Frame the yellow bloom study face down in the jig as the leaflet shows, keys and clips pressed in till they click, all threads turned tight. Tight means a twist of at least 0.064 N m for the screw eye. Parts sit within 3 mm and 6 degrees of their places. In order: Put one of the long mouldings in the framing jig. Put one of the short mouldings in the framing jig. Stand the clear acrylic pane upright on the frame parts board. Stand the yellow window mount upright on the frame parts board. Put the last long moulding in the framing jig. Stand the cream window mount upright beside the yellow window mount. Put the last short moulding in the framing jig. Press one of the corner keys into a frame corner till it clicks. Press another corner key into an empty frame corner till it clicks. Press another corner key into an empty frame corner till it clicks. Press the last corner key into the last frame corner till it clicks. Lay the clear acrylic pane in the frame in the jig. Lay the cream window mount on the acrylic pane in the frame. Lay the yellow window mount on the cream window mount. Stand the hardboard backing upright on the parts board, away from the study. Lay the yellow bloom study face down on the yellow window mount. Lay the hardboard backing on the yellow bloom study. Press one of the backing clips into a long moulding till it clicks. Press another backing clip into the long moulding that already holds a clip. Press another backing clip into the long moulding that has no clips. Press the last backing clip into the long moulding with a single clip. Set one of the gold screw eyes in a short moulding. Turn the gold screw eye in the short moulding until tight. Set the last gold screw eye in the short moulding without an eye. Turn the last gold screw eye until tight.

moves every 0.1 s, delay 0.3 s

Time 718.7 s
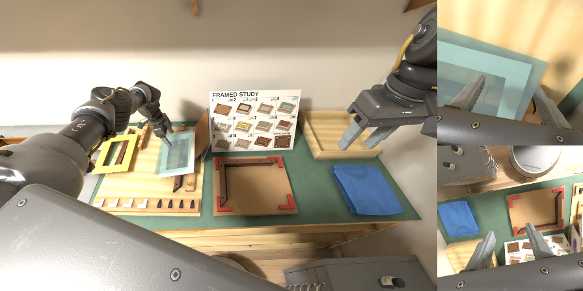C552 R575578309500600500400500492051e617493265 L439681400524597498497503600080e426583345 E520552

L501500494
L500500494
L500500494
L500500494
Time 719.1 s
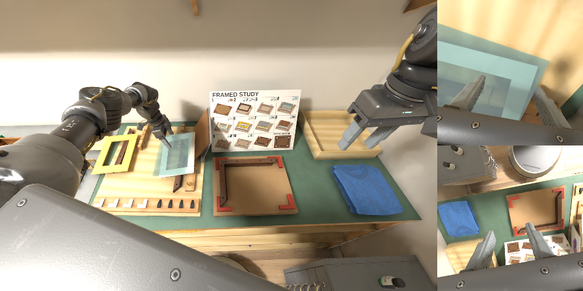C552 R575578309500600500400500492051e617493265 L439681398524597498497503600080e421582344 E520552

L501500495
hold
hold
hold
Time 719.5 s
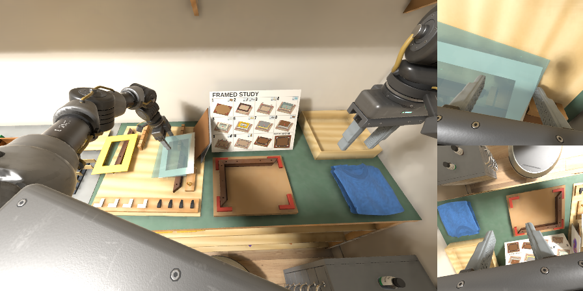C552 R575579309500600500400500492051e617493265 L439681395524597498497503600080e416582343 E520552

L500496501
L499492502
L497485501500500501500
L492481498500501502500
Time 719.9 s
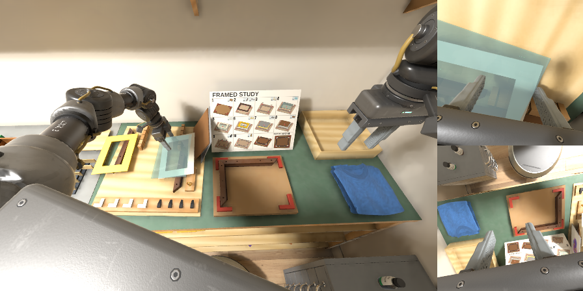C552 R575579309500600500400500492051e617493265 L440681395524597498497503600080e415582343 E520552

L482481489501501506500
L472486480501502510461
L466498474501503514500
L465510473501504514500
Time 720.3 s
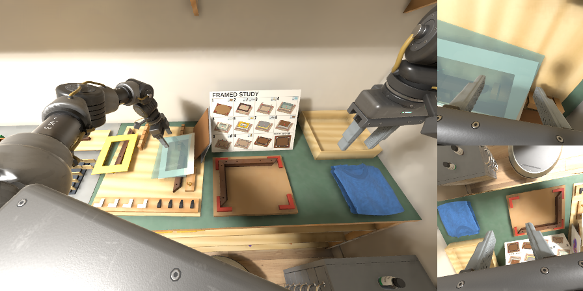C552 R575579309500600500400500492051e617493265 L437675394522598498498503600080e412578343 E520552

L471522477501503511500
L478527483501501507500
L489520491
L495508496500500502500
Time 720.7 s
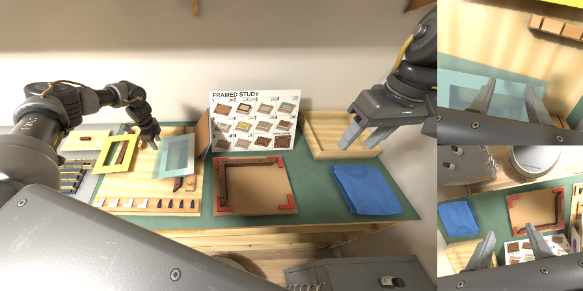C552 R575578309500600500400500492051e617493265 L424676385504600499502500600041e399575339 E520552

hold
L501499500
hold
L501503500
